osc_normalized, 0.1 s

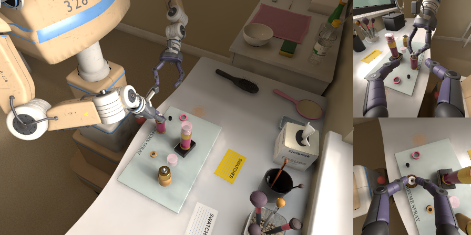R 354 -58 110, 19 52 -83, 94 -35 0, 13, tips 0 -16 145, 0 14 145. L 323 55 171, 31 -89 -34, -94 -33 0, 55, tips 0 37 146, 0 -35 147. Base. Camera 671 -538 839, -28 54 -79, 88 47 1

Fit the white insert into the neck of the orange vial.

[0.000, 0.000, 0.000, 0.000, 0.000, 0.000, 0.99, 0.000, 0.000, 0.000, 0.000, 0.000, 0.000, 0.000, 0.000, 0.000, 0.000, 0.000, 0.000, 0.12, 0.000, 0.000, 0.000, 0.000, 0.000, 0.000, 0.000, 0.000, 0.000]
